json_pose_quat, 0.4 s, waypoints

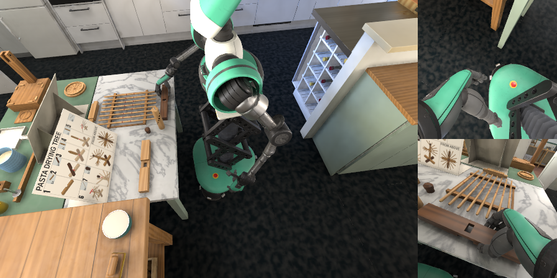R 343 -293 788, 4 42 -91, 100 -8 0, 39, tips 16 17 124, 20 72 125, 4 72 125, -13 71 122, -28 71 109. L -1 282 520, -5 -69 -72, -48 -62 62, 96, tips 15 12 123, 21 -106 124, 4 -106 125, -13 -107 122, -28 -104 102. Base. Camera 194 691 1718, -7 -53 -85, -98 19 -3
{"right": {"position": [0.343, -0.293, 0.788], "rotation": [0.145, -0.717, -0.663, -0.159], "gripper": 0.039, "thumb": [0.016, 0.017, 0.124], "index": [0.020, 0.072, 0.125], "middle": [0.004, 0.072, 0.125], "ring": [-0.013, 0.071, 0.122], "little": [-0.028, 0.071, 0.109]}, "left": {"position": [-0.001, 0.282, 0.520], "rotation": [0.366, 0.896, -0.241, 0.068], "gripper": 0.096, "thumb": [0.015, 0.012, 0.123], "index": [0.021, -0.106, 0.124], "middle": [0.004, -0.106, 0.125], "ring": [-0.013, -0.107, 0.122], "little": [-0.028, -0.104, 0.102]}, "base": [0.000, 0.000, 0.000]}

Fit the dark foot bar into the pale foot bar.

{"right": {"position": [0.343, -0.293, 0.806], "rotation": [0.145, -0.719, -0.661, -0.160], "gripper": 0.025, "thumb": [0.017, 0.049, 0.116], "index": [0.020, 0.053, 0.120], "middle": [0.005, 0.061, 0.122], "ring": [-0.012, 0.066, 0.121], "little": [-0.027, 0.068, 0.109]}, "left": {"position": [-0.001, 0.281, 0.519], "rotation": [0.367, 0.896, -0.241, 0.067]}}
